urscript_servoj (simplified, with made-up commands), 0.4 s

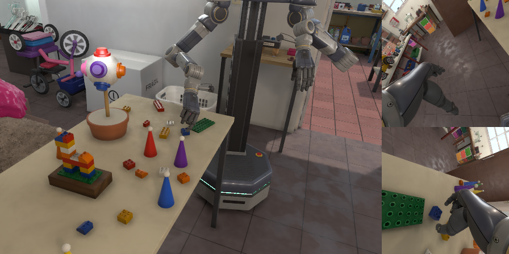R joints 68 42 -87 88 22 -52 -5, 549 -317 793, 15 -37 -92, 92 38 0, 37, tips 15 11 124, 16 82 126, 6 43 74, -10 40 66, -21 39 59. L joints 48 60 -76 125 36 -100 57, 431 147 975, -1 0 -100, -100 0 1, 96, tips 15 12 123, 21 -106 124, 4 -106 125, -13 -107 122, -28 -104 102. Torso joints 574. Base. Camera 1682 -276 1422, -87 -1 -49, -5 100 5
right: servoj([1.1953, 0.7416, -1.5252, 1.5431, 0.3829, -0.9074, -0.0849])
right: rq_move(158)
right: set_thumb([0.015, 0.011, 0.124])
right: set_index([0.016, 0.082, 0.126])
right: set_middle([0.006, 0.043, 0.074])
right: set_ring([-0.010, 0.040, 0.066])
right: set_little([-0.021, 0.039, 0.059])
left: servoj([0.8394, 1.0419, -1.3232, 2.1826, 0.6351, -1.7464, 0.9867])
left: rq_move(0)
left: set_thumb([0.015, 0.012, 0.123])
left: set_index([0.021, -0.106, 0.124])
left: set_middle([0.004, -0.106, 0.125])
left: set_ring([-0.013, -0.107, 0.122])
left: set_little([-0.028, -0.104, 0.102])
set_torso([0.574])
set_base([0.000, 0.000, 0.0000])

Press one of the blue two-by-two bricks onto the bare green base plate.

right: servoj([1.1790, 0.8616, -1.4299, 1.4379, 0.8785, -0.9351, -0.2420])
right: rq_move(157)
right: set_thumb([0.016, 0.011, 0.124])
right: set_middle([0.007, 0.043, 0.074])
right: set_little([-0.022, 0.039, 0.059])
left: servoj([0.8389, 1.0426, -1.3221, 2.1828, 0.6361, -1.7474, 0.9868])
